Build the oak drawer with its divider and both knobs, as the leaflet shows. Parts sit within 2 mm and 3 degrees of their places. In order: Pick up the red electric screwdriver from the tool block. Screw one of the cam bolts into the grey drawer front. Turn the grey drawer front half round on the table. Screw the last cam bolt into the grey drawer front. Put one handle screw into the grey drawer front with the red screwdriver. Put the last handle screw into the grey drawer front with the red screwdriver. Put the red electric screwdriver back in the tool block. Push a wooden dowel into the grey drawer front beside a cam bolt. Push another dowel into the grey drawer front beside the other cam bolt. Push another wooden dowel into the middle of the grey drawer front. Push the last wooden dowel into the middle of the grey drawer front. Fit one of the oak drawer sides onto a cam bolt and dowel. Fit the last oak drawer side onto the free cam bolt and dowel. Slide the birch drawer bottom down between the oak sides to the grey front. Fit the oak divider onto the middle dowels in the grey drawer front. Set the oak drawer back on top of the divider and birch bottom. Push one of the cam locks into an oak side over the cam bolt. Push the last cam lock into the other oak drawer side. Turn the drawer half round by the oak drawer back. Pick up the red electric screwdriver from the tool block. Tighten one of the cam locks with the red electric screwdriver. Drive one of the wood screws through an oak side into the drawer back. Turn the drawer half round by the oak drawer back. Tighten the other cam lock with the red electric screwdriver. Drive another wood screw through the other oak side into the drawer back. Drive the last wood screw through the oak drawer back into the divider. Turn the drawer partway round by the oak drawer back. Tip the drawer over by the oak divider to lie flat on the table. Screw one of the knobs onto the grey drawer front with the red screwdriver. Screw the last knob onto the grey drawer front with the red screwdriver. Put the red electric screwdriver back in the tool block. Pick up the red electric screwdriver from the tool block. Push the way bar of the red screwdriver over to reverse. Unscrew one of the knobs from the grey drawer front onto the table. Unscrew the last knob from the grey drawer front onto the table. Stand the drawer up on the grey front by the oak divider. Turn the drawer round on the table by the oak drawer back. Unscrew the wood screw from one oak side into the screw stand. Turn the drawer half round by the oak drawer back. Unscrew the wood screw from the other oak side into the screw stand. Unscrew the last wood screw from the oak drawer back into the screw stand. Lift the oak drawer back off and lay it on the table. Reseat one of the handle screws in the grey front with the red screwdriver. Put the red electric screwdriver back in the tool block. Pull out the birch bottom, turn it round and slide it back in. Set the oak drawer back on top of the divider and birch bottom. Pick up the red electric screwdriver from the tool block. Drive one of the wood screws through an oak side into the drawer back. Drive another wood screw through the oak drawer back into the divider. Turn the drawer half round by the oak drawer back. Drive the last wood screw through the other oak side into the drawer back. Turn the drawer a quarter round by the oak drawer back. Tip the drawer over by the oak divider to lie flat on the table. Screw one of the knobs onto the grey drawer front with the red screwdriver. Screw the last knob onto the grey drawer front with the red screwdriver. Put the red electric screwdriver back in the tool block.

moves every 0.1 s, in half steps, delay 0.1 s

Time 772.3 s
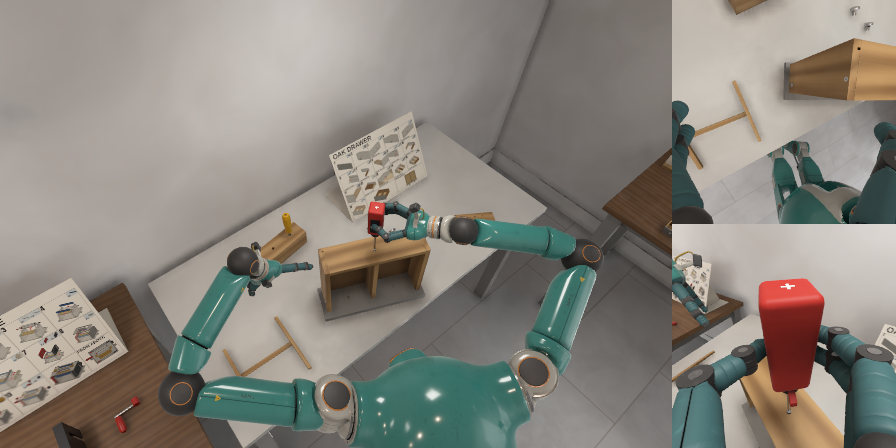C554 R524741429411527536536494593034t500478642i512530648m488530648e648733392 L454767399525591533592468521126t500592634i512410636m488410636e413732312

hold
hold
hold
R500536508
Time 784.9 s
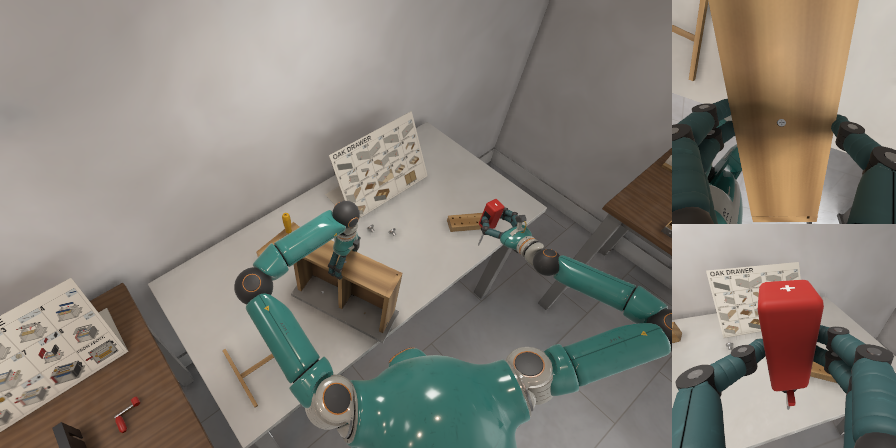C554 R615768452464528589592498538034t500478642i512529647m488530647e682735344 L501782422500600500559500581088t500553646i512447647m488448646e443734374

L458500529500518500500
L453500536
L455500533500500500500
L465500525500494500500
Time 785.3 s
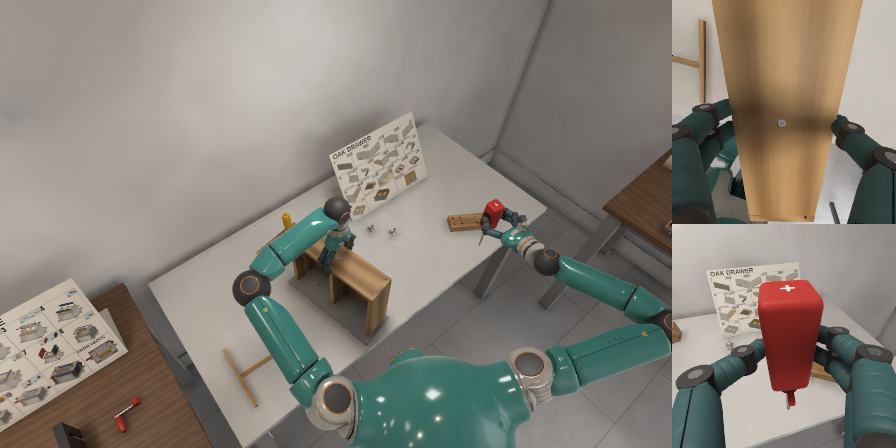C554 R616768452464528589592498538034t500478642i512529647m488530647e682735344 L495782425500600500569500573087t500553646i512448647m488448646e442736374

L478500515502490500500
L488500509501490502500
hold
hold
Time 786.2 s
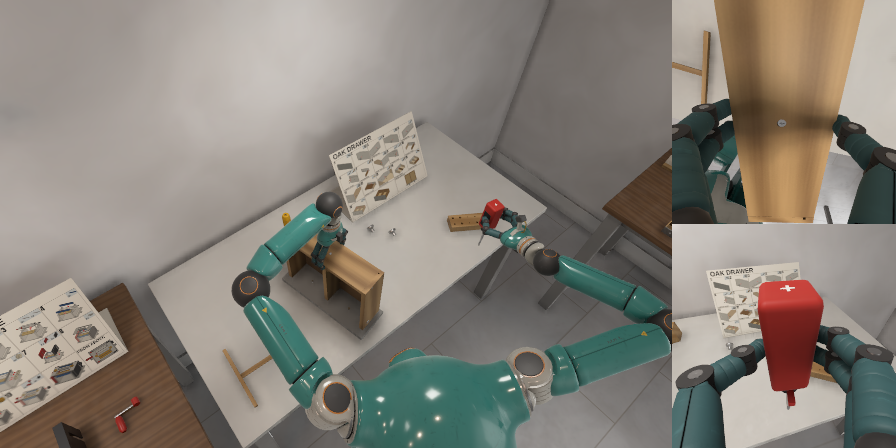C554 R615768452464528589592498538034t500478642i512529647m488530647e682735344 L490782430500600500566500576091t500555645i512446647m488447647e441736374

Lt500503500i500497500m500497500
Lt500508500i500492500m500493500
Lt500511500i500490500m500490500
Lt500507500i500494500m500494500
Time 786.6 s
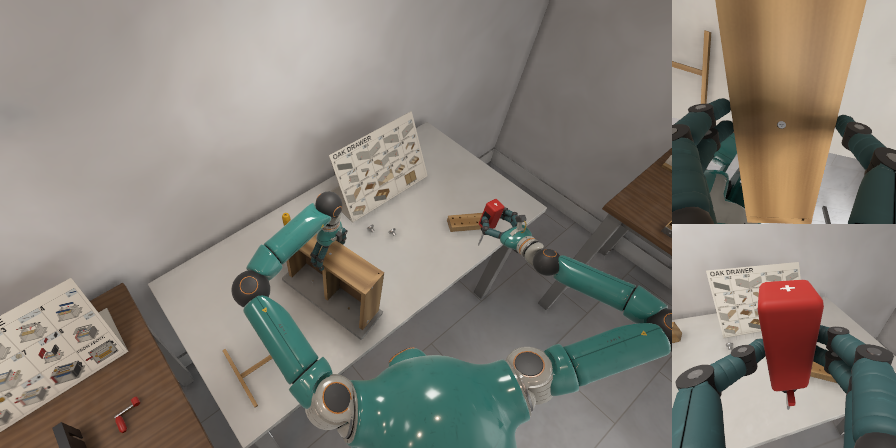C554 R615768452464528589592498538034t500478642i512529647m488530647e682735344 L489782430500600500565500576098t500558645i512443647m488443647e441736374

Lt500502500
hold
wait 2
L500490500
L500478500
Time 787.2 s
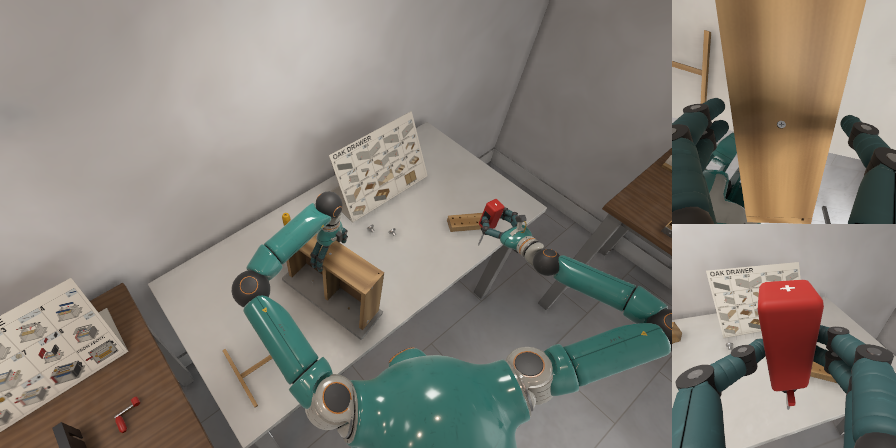C554 R615768452464528589592498538034t500478642i512529647m488530647e682735344 L490782430500600500565500576111t500565645i512437647m488437647e441736374

L500462500
L500452498
L500456500
L500472500
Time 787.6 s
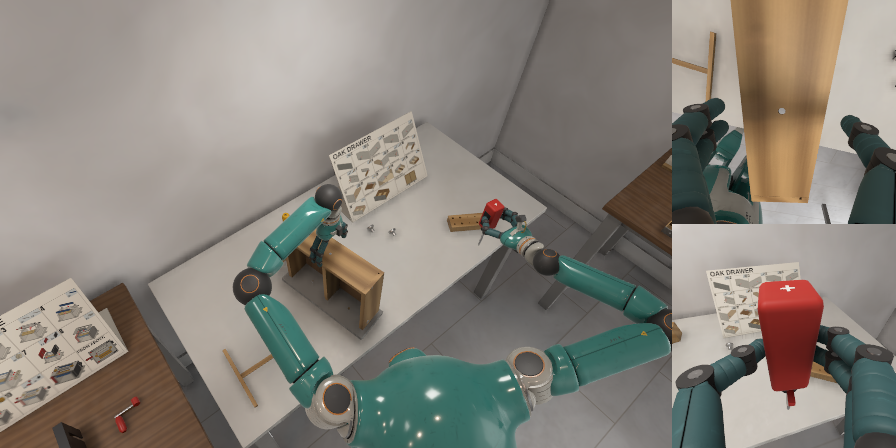C554 R615768452464528589592498538034t500478642i512529647m488530647e682735344 L490773430500600500565500576111t500565645i512437647m488437647e443733374

L500486500
hold
hold
hold
B503498503
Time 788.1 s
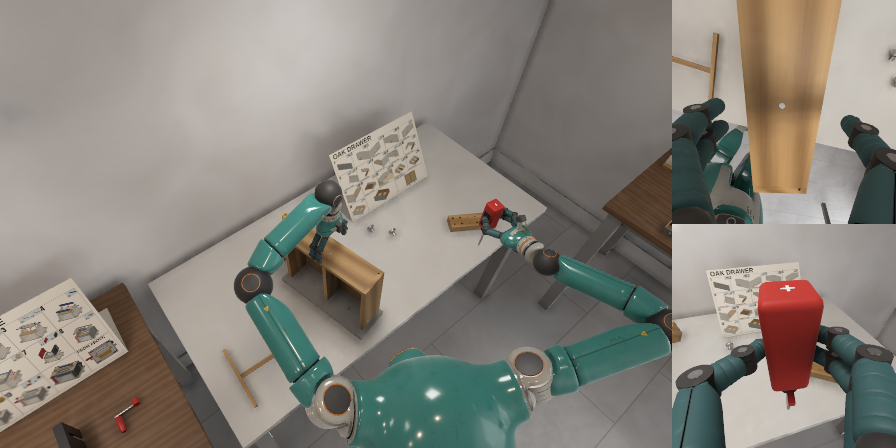C554 R615768452464528589592498538034t500478642i512529647m488530647e682735344 L490771430500600500565500576111t500565645i512437647m488437647e444732374

B511492513
B522485526
B533478538
B541473546
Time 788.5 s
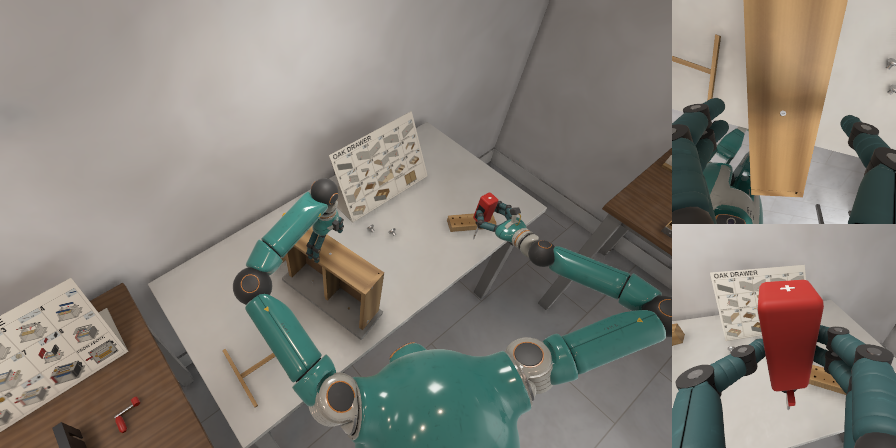C554 R611767461460528587590498543034t500478642i512529647m488530647e683735354 L486770432500600501561500579111t500565645i512437647m488437647e444732374

B545471550
B544472549
B540474545
B532479536
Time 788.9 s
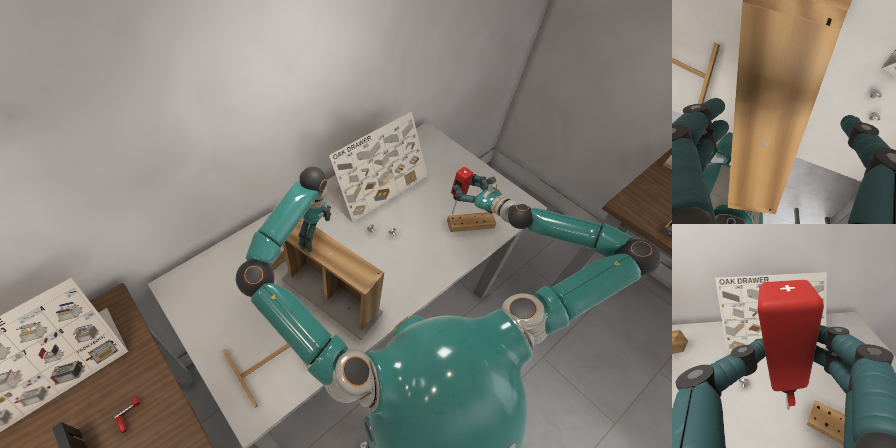C554 R597768490447528580583498555034t500478642i512529647m488530647e684735392 L478771444500600500549500587111t500565645i512437647m488437647e444732379

B521486525
B509494511
hold
hold
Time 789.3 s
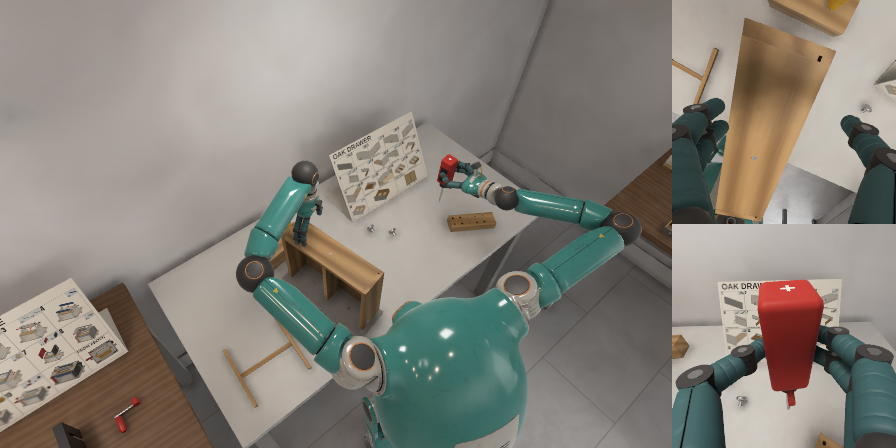C554 R590768501442529577580498561034t500478642i512529647m488530647e682735414 L474771448500600500543500590111t500565645i512437647m488437647e444732381

hold
hold
hold
hold
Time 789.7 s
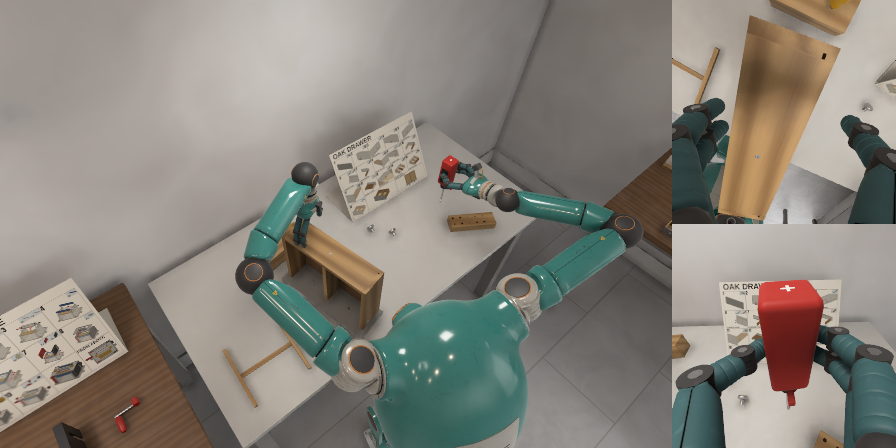C554 R590768500443528577580498560034t500478642i512529647m488530647e682735413 L474771447500600500543500590111t500565645i512437647m488437647e444732381

hold
Rt500540473i500462485
hold
Lt500495500i500502500m500503500
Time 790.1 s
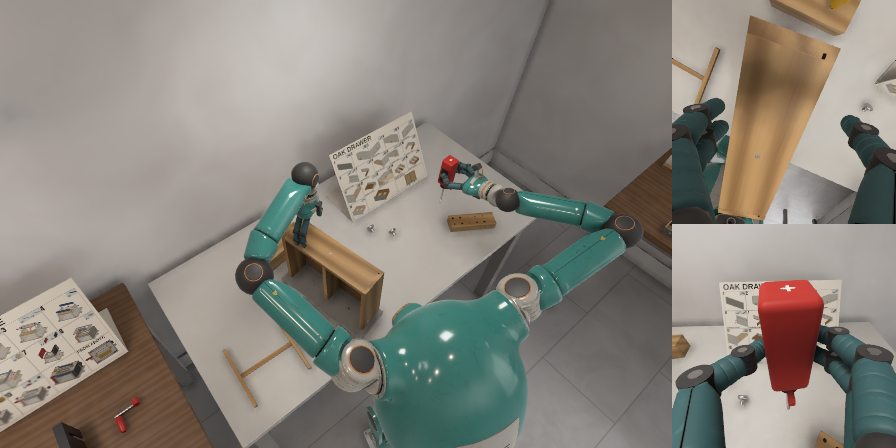C554 R590768500443528577580498560034t500478642i512530648m488530647e682735413 L474771447500600500543500590111t500565645i512437647m488437647e444732381

L501498494499494496500t500486500i500511500m500511500
L503498488496488491500m500511500
L507496477490476481500i500511500m500511500
L510494465486464472500t500496500i500511500m500511500
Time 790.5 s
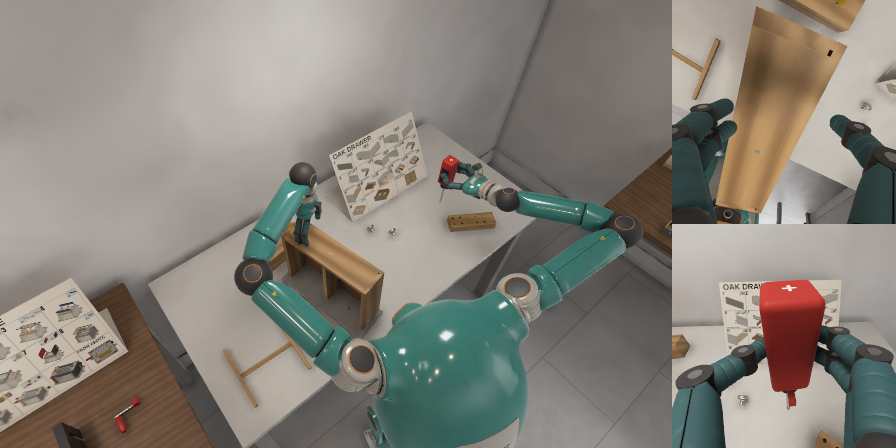C554 R590768500443528577580498560034t500479642i512530648m488530648e682735413 L474770445505600498537500593089t500552645i512446647m488447647e443732380

L512492460483456467500t500497500i500511500m500512500
L514490458481454467500t500496500i500511500m500512500
L516486459477452466500t500493500i500511500m500512500
L514482458475450467500t500492500i500512500m500512500
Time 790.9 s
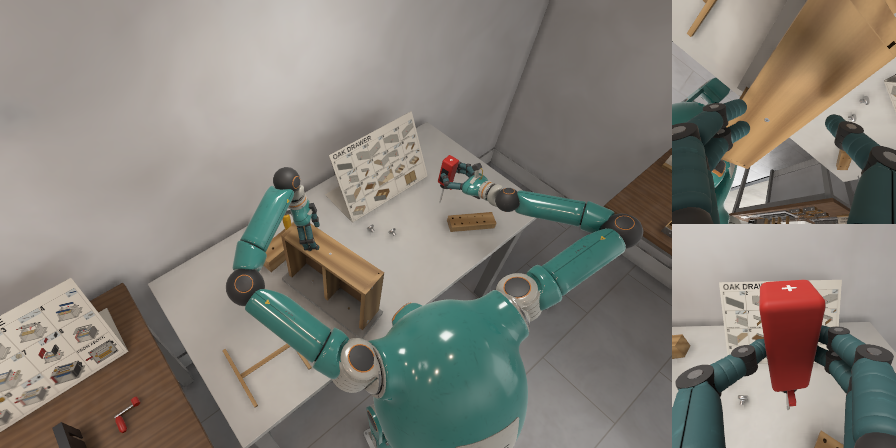C554 R590768500442528577580498560034t500479642i512530648m488530648e682735413 L478768436530595491506508599072t500548646i512458647m488460647e438734374

L513480460474452469500t500491500i500512500m500506500
L515480462474454471500t500491500i500505500m500505500
Ri500460484 L513482464472454471500t500488500i500505500m500504500
L512482466470454472500t500497499i500504499m500504499
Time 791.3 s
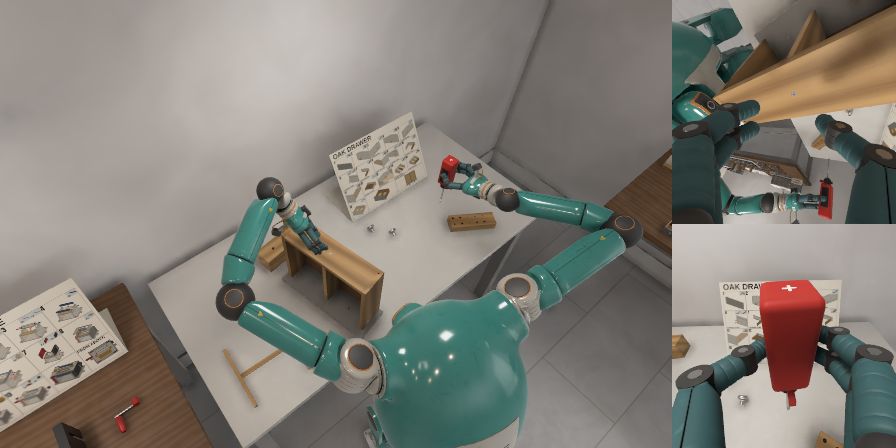C554 R590768500442528577580498560034t500479642i512530648m488530648e682735413 L482764428554583489475529593051t500538646i512469647m488469647e433736366

L512480468468454472500t500483496i500516496m500516496
L510480467465454473500t500496500i500501500m500501500e483500449
L507484469465456473500t500485497i500509498m500509498e486496447
L506486473465456473500t500503502i500493502m500494502
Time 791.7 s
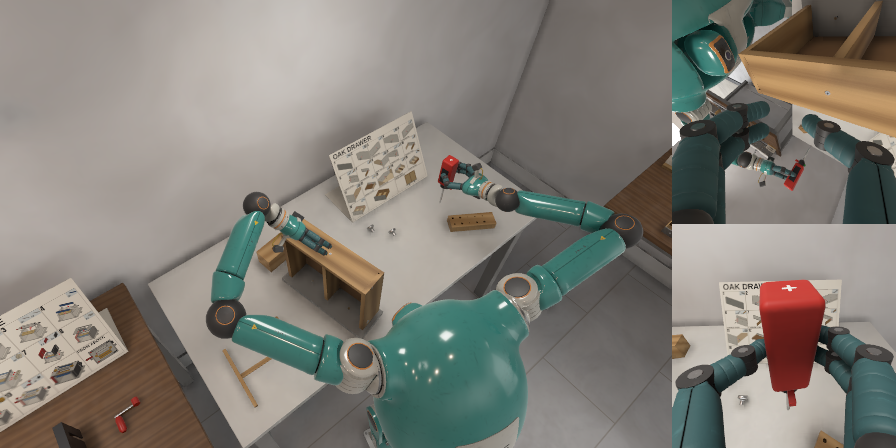C554 R590768500442528577580498560034t500479642i512530648m488530648e682735413 L484759421573568492455556570032t500526644i512477646m488477645e429737355

L505490477463456475500i500495501m500495501
L503492478463458475500
L501494478461460474500
L499498479459460474500
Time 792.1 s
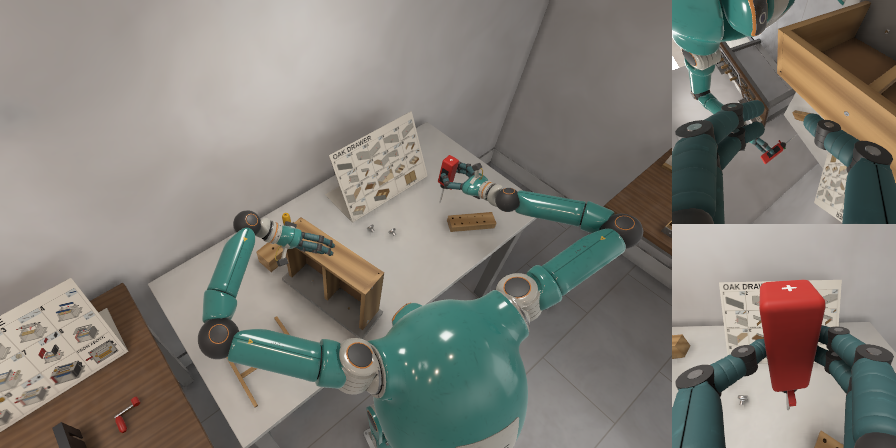C554 R590768500442528577580498560034t500479642i512530648m488530648e682735413 L486757416586551501452580535038t500528646i512473647m488473646e426737343

L496502481459460474500
L493506484459460474500
L493510486459462474500
L491514486459462474500
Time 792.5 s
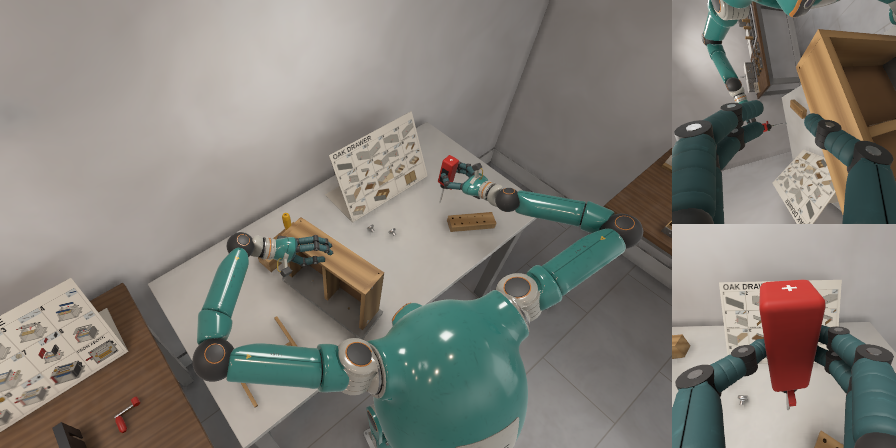C554 R590768500442528577580498560034t500479642i512530648m488530648e682735413 L485757413592538512462592499039t500529646i512473647m488472646e426737331

L489520485457464473500
L487524487457464473500
L486528489457464473500
L484530488457464473500
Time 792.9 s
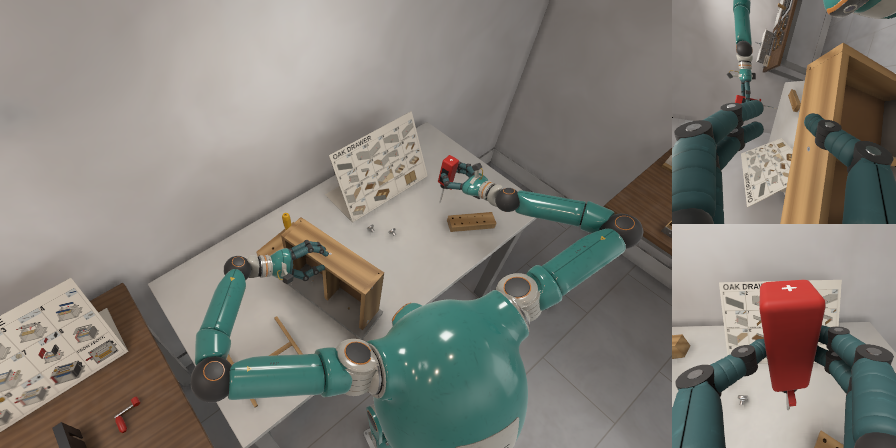C554 R590768500442528577580498560034t500479642i512530648m488530648e682735413 L482761410592525530489590458039t500529646i512473647m488472646e427737320

L482536488457466472500
L480540487457466472500
L480544489457466472500
L478548489458466470500
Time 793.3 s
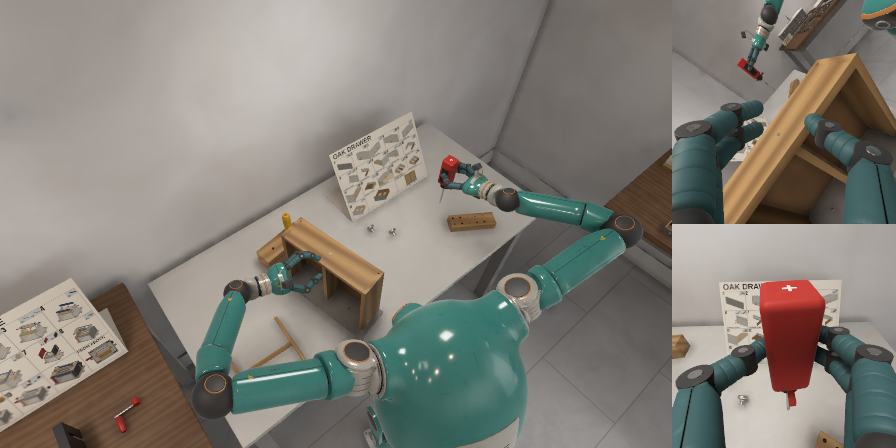C554 R590768500442528577580498560034t500479642i512530648m488530648e682735413 L478769408587518546521571433039t500529646i512473647m488472646e430735311

L478550487458466470500
L477552486458466470500
L477558486458466470500
L475562486458466468500
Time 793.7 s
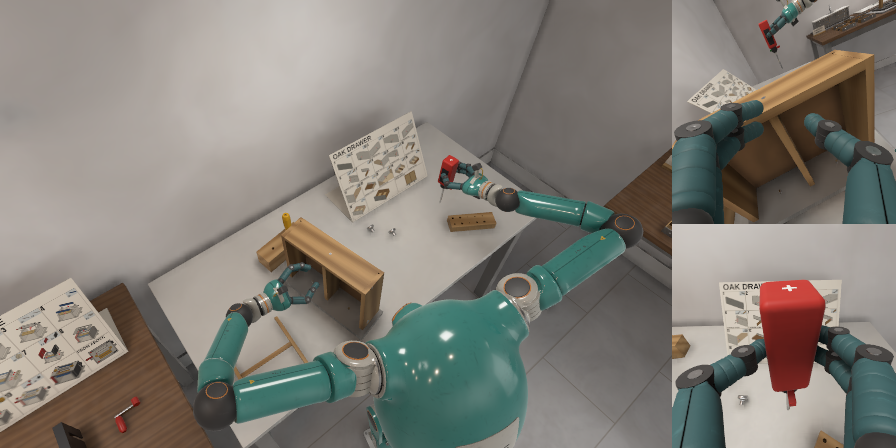C554 R590768500443528577580498560034t500479642i512530648m488530648e682735413 L473780406577516562553539425039t500529646i512473647m488472646e432734305

L480560489462468469500
L488554497467472474500
L510546519475480482500
L530534540486490491500
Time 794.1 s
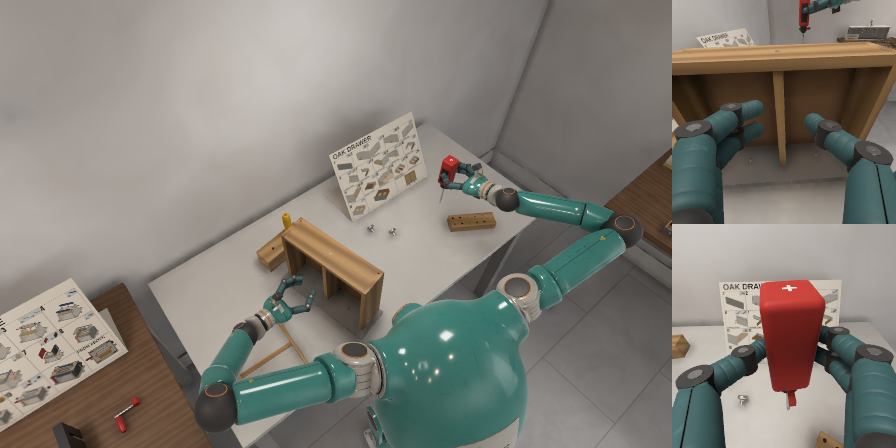C554 R590768500443528577580498560034t500479642i512530648m488530648e682735413 L469793406565520573574505433039t500529646i512473647m488472646e432734304

L536520541493496496500
L527510533
L515504516
hold
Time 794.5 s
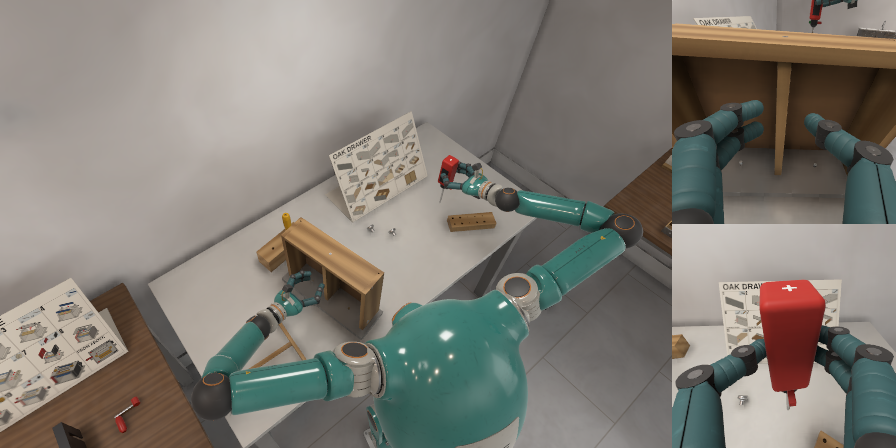C554 R590768500443528577580498560034t500479642i512530648m488530648e682735413 L476797413564521574576500435039t500529646i512473647m488472646e429738311

hold
hold
hold
L508502510t500499500i500501500m500502500
L515506522t500495499i500503500m500503500
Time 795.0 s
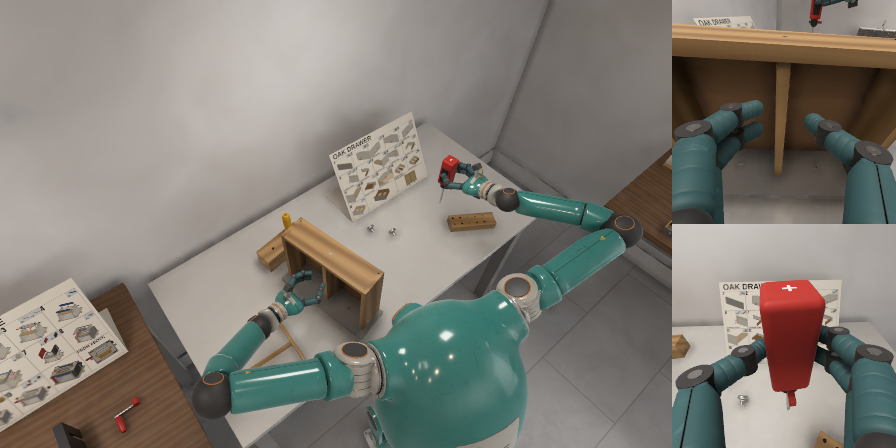C554 R590768500443528577580498560034t500479642i512530648m488530648e682735413 L476797413564521574576500435039t500529646i512473647m488472646e428739312

L526510537502498499500t500499500i500501500m500501500
L531512544e485522548
L535514543500498500500
L532510540
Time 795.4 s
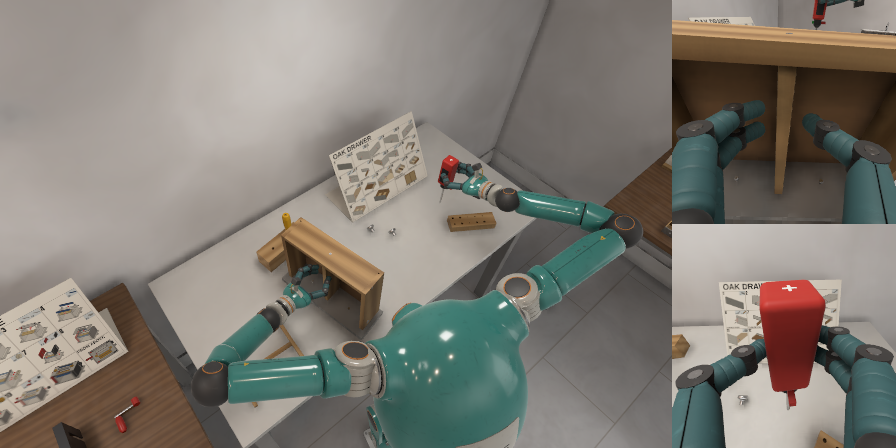C554 R590768500443528577580498560034t500479642i512530648m488530648e682735413 L482799422563520575577500436036t500527645i512474647m488474646e426743319

L524510528
L516506520
L508502510
hold
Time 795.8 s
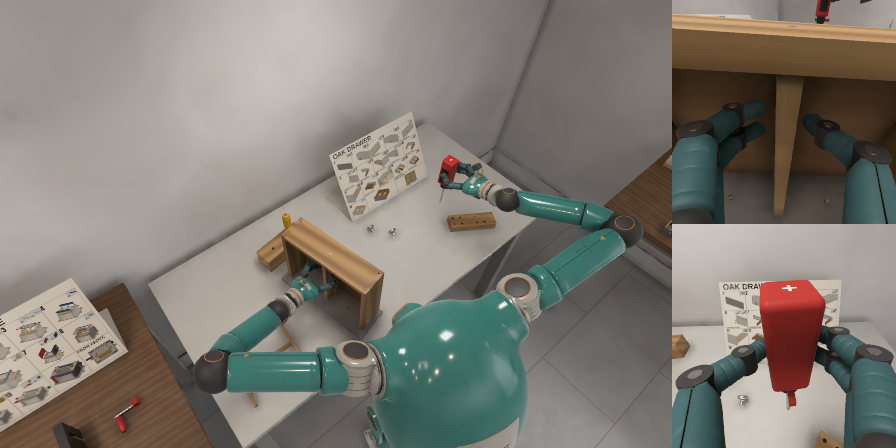C554 R590768500443528577580498560034t500479642i512530648m488530648e682735413 L487801428563520575577500436036t500527646i512474647m488474646e424747327

hold
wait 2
Lt500495500i500505500m500505500
hold
Lt500495500i500505500
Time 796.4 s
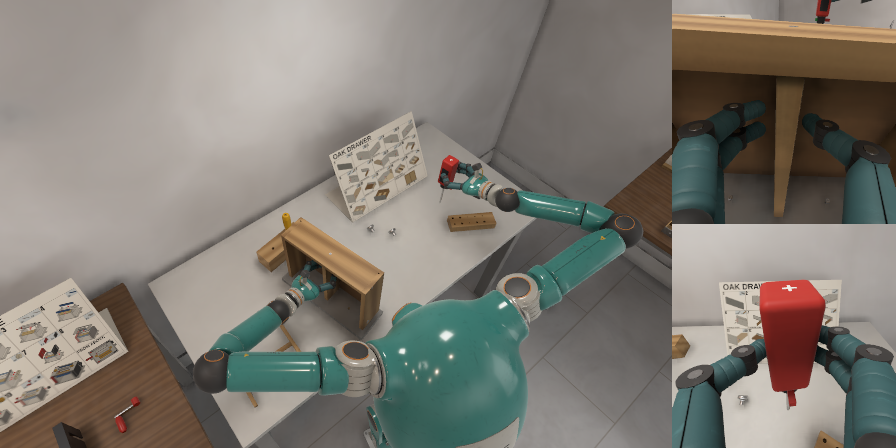C554 R590768500443528577580498560034t500479642i512530648m488530648e682735413 L487801428563520575577500436032t500525646i512476647m488476646e424747327

Lt500495500i500505500m500505500
Lt500495500i500505500m500505500
Lt500495500i500505500
Lt500495500i500505500m500505500
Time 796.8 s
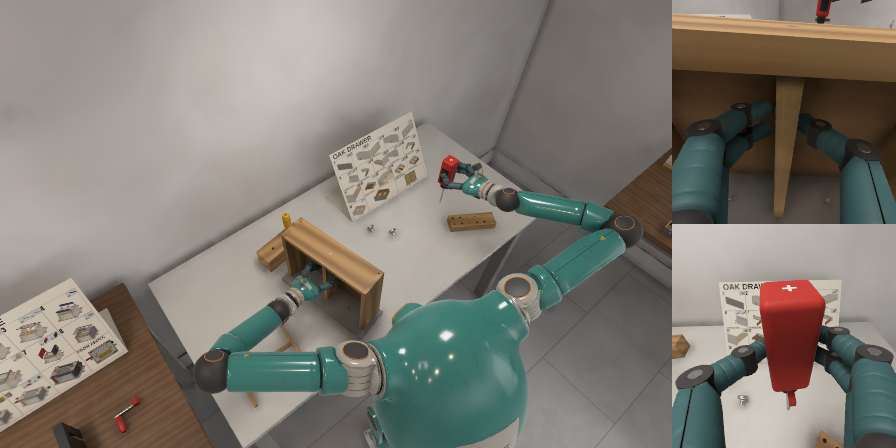C554 R590768500443528577580498560034t500479642i512530648m488530648e682735413 L487801428563520575577500436022t500520646i512481647m488481646e424747327

Lt500495500i500505500m500505500
Lt500495500i500505500
L500500500t500500499i500505500m500505500
Lt500498499i500501500m500501500
Lt500481491i500513494m500513494
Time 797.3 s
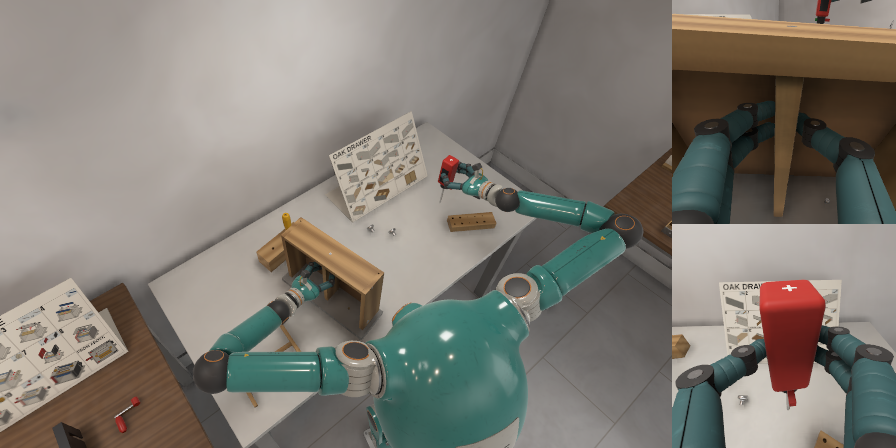C554 R590768500443528577580498560034t500479642i512530648m488530648e682735413 L487801428563520575577500436012t500516646i512487647m488486647e424747327

Lt500466480i500525487m500524488
Lt500458469i500533480m500532481
hold
Lt500460470i500533480m500532481
hold
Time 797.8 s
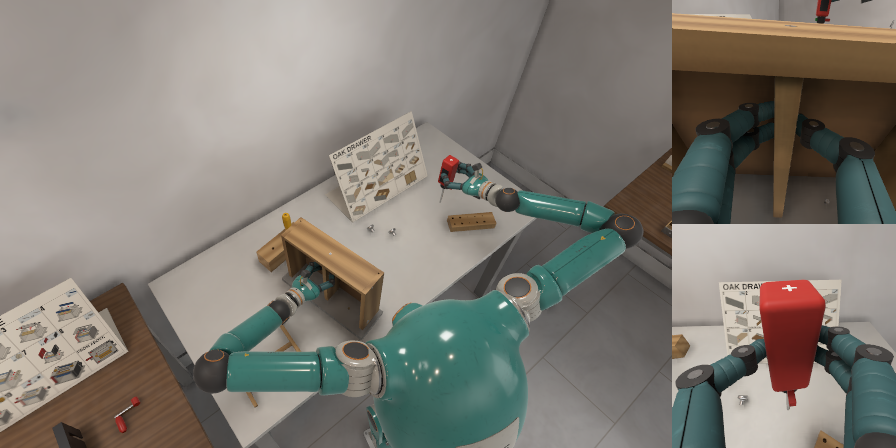C554 R590768500443528577580498560034t500479642i512530648m488530648e682735413 L487801428563520575577500436008t500513645i512488646m488488646e424747327

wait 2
Le499492506
Le500486510
Le501484513
hold
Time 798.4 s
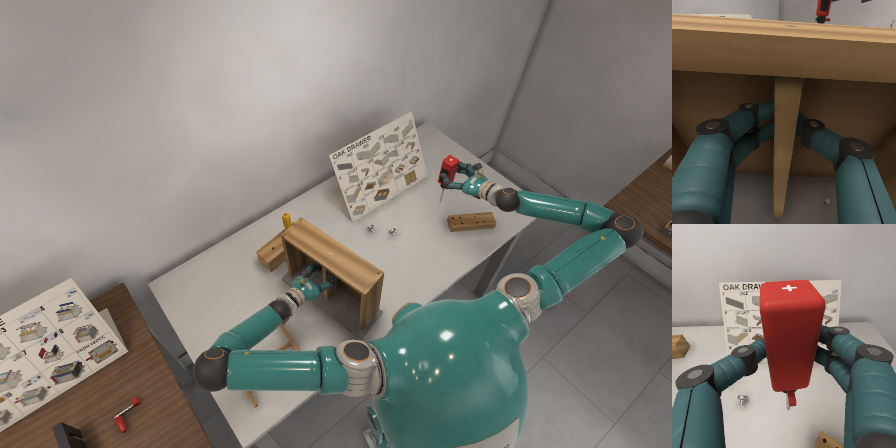C554 R590768500443528577580498560034t500479642i512530648m488530648e682735413 L487801428562520575577500436008t500513645i512488646m488488646e424746328

Re500502500 Le502484511
hold
L503498505498500501500e504488509
L507496512493500504500e503488513
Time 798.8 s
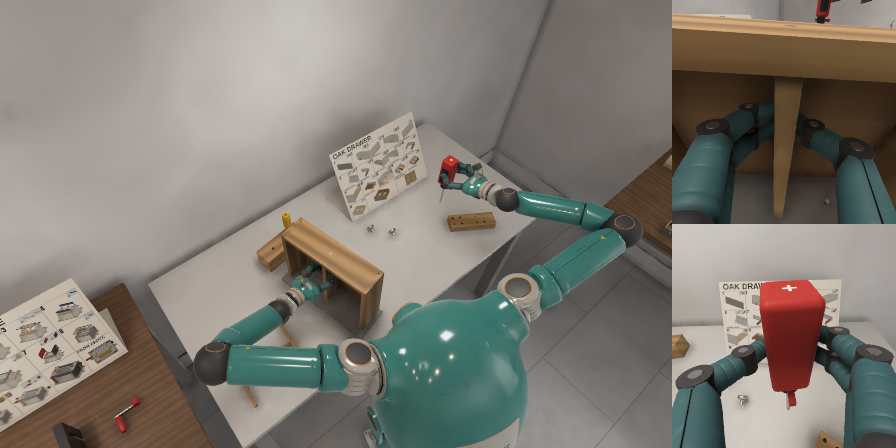C554 R590768500443528577580498560034t500479642i512530648m488530648e682735413 L487801428563520575577500436008t500513644i512488646m488488646e424743330

L520492527487500511500e502484525
L534488541480502516500
L542488549475502519500t500461472
L543492551474500523500
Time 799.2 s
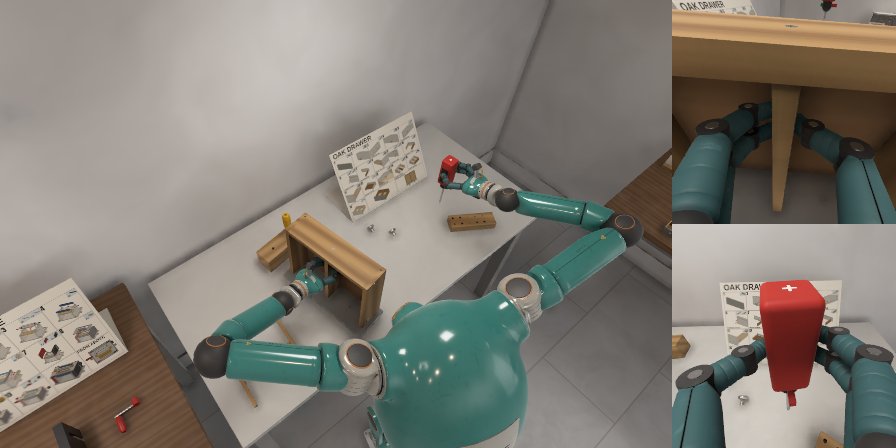C554 R589768500443528577580498560034t500479642i512530648m488530648e682734413 L490800432561532573577500436008t500512644i512488646m488487646e425740335

L543498551472500522500
L542504551472500522500
L541510553470500524500
L539514552470498524500
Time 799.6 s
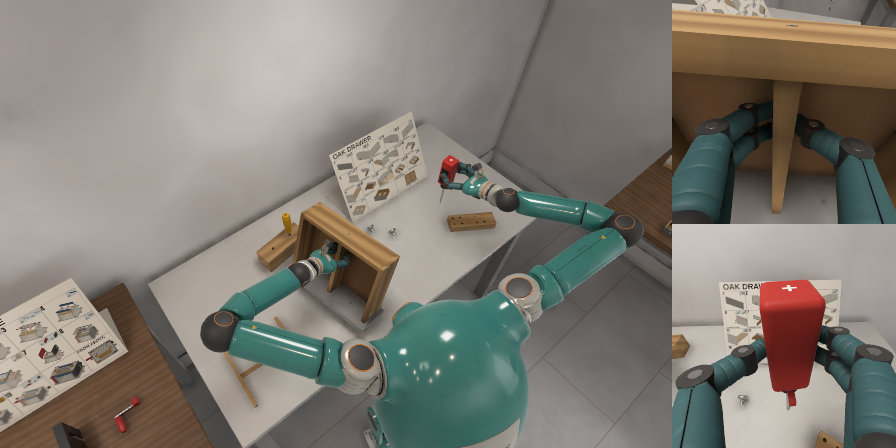C554 R590768500443528577580498560034t500479642i512530648m488530648e682734413 L498798441555551566577500436008t500512644i512488646m488487646e428737350

L532520547470498524500
L524526537472500522500
L514530526470500524500
L506536518470498524500
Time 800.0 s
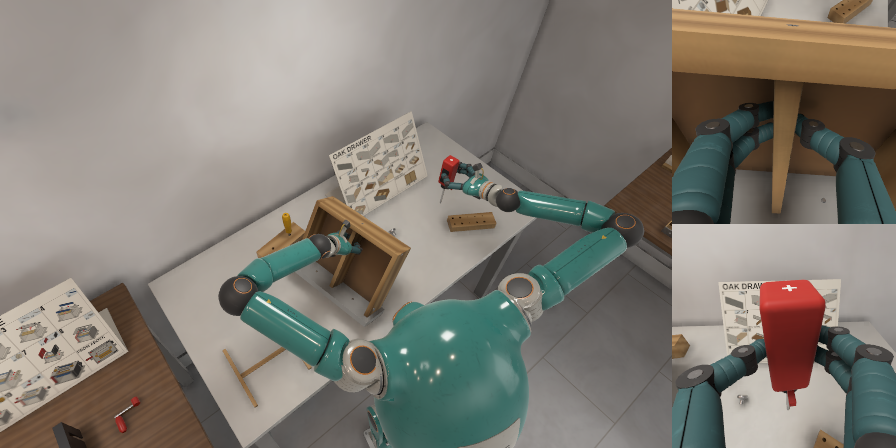C554 R590768500443528577580498560034t500479642i512530648m488530648e682734413 L508800452544573552576500436008t500513644i512488646m488488646e436731369

L500546510467498525500
L504536509472500522500
L510514511477500521500
L508520508475500521500
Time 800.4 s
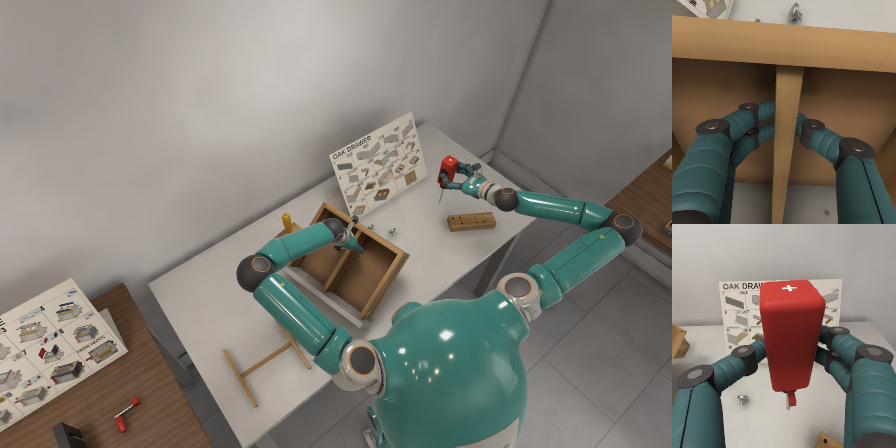C554 R589768501443529577580498560034t500479642i512530648m488530648e682734413 L508809455530589535577499436008t500513644i512488646m488488646e446730382

L505534505473500520500
L501542502473500520500
L500540500475500521500
L500542498475500521500
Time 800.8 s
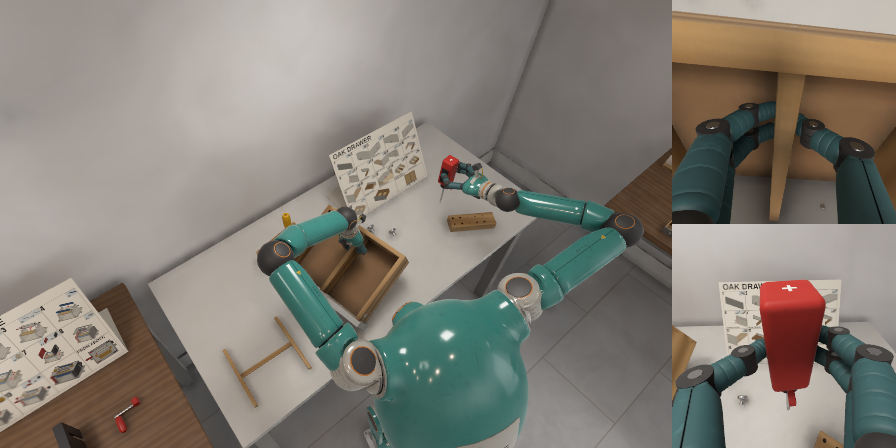C554 R590768500443528577580498560034t500479642i512530648m488530648e682734413 L510817456513598515577500436008t500513644i512488646m488487646e457732394

L497544495475500521500
L495544495475500521500e554528541
L494538492479500518500e549526536
L496532493482500514500e539530528
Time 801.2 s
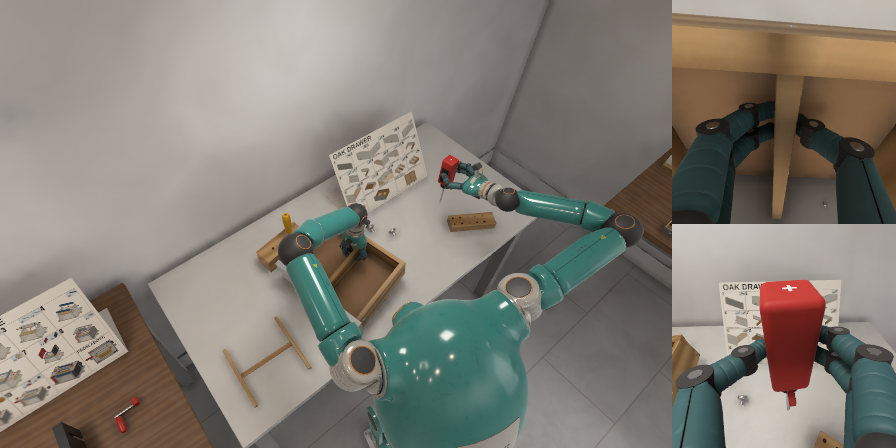C554 R590768500443528577580498560034t500479642i512530648m488530648e682734413 L509827455499600498577500436008t500513644i512488646m488488646e469739404

L497516497487498511500e533520518
L499518496490498508500e527522517
L499512496492500506500e518516510
L499504498495500503500e511508507
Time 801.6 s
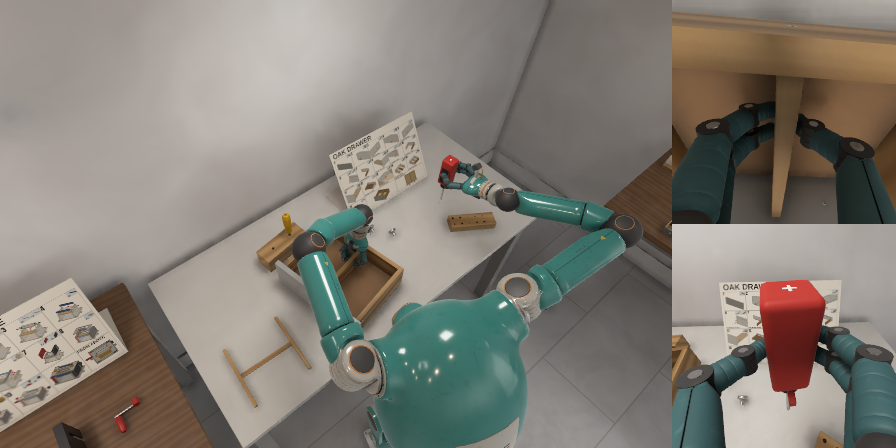C554 R590768500443528577580498560034t500479642i512530648m488530648e682735413 L508835454488598485577500437008t500513644i512488646m488487646e476744408

L499500498498500501500e505504503
Le503500503
hold
hold
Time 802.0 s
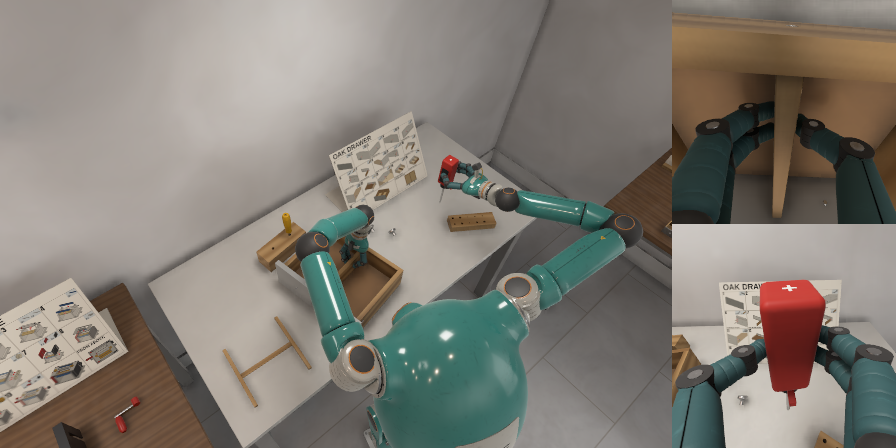C554 R590768500443528577580498560034t500479642i512530648m488530648e682735413 L508836454486597483577500436008t500513644i512488646m488488646e478746409

L499500498t500466478i500530483m500529484
Lt500484493i500513495m500513495
Lt500501500i500499500m500499500
Lt500502500i500498500m500498500
Lt500502500i500497500m500497500
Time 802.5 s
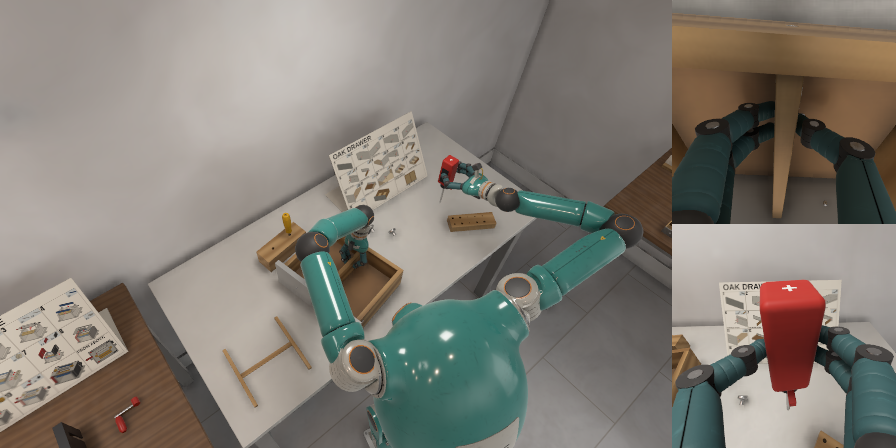C554 R590768500443528577580498560034t500479642i512530648m488530648e682735413 L508836454486598483577500436010t500514645i512487647m488487646e477745409

Lt500503500i500497500m500497500
L500500498t500511500i500489500m500490500
Lm500490500
hold
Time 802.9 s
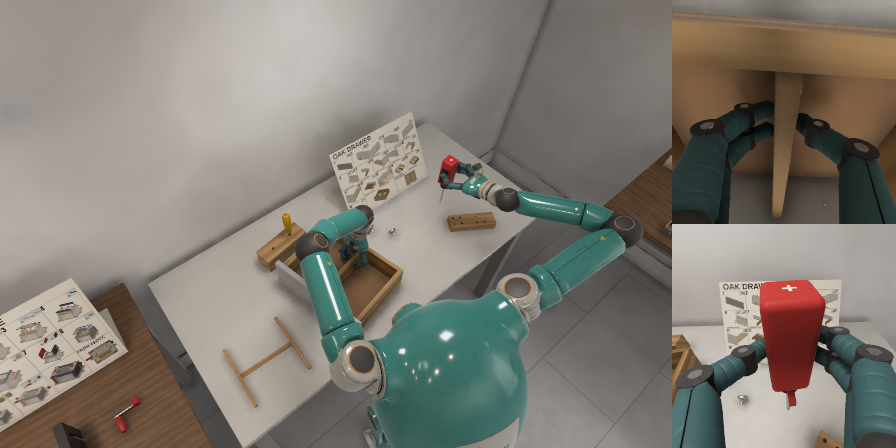C554 R590768500443528577580498560034t500479642i512530648m488530648e682735413 L507836454486597483577500436017t500517645i512484647m488483646e477746409

hold
hold
hold
L500486500
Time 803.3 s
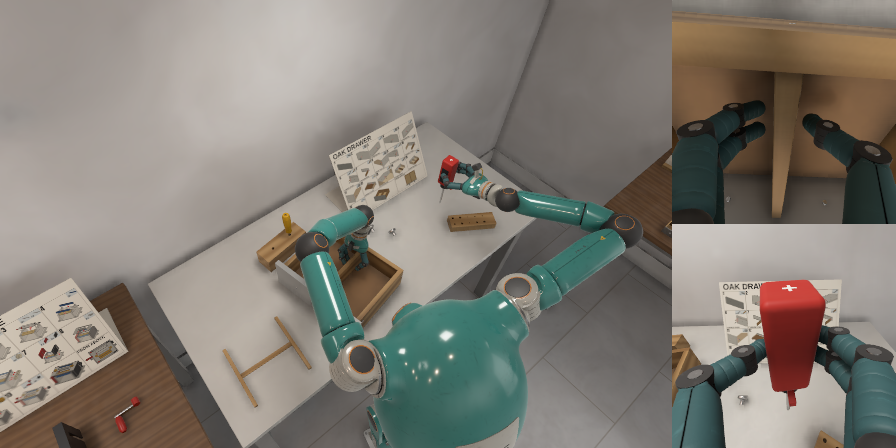C554 R590768500443528577580498560034t500479642i512530648m488530648e682735413 L508836454486598483577500436035t500527645i512474647m488474646e477746409

L500470500
L500448500
L500436500
L500442500
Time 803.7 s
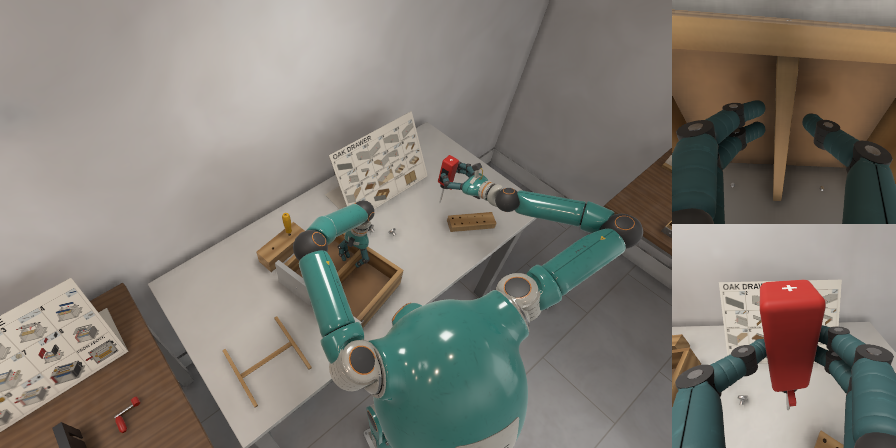C554 R590768500443528577580498560034t500479642i512530648m488530648e682735413 L508828454486598483577500436035t500527645i512474647m488474646e476742408

L500462498
L500482500
hold
L500500500
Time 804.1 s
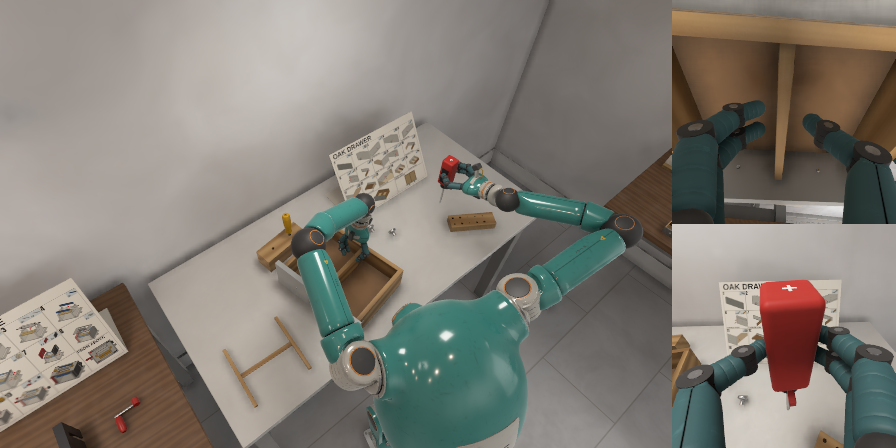C554 R590768500443528577580498560034t500479642i512530648m488530648e682735413 L508821454486598483577500436035t500527645i512474647m488474646e475737406

hold
L500498500
L500488500e506488499
L500474500
L500458500
